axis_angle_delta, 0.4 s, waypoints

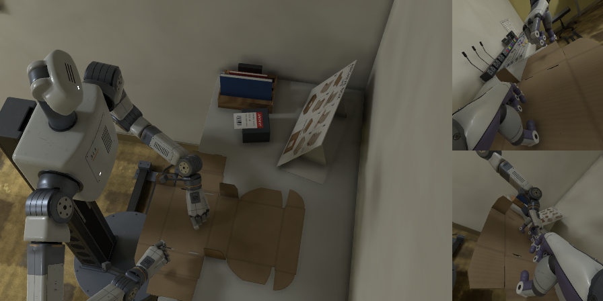R 286 -145 46, 15 36 -92, 35 85 39, 25, tips 17 19 106, 17 75 107, 6 43 75, -10 40 66, -21 39 60. L 372 29 4, 8 -19 -98, -37 91 -20, 24, tips 17 -19 106, 16 -74 107, 6 -43 74, -10 -40 66, -21 -39 60. Camera 686 -720 1793, -13 51 -85, 98 20 -3

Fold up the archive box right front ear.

right position: -5.0 -1.7 -4.8; rotation: 0.95 -0.30 -0.04 1.9; gripper: 2.5; thumb: 0.1 0.0 0.0; index: 0.0 0.0 0.1; middle: 0.0 0.0 0.0; ring: 0.0 0.0 0.0; little: -0.1 0.0 -0.1
left position: -0.2 0.0 -0.6; rotation: -0.91 0.38 -0.18 0.3; gripper: 2.7; thumb: 0.3 0.4 0.1; index: 0.0 0.0 0.0; middle: 0.0 0.0 0.0; ring: 0.0 0.1 0.0; little: 0.0 0.0 0.0
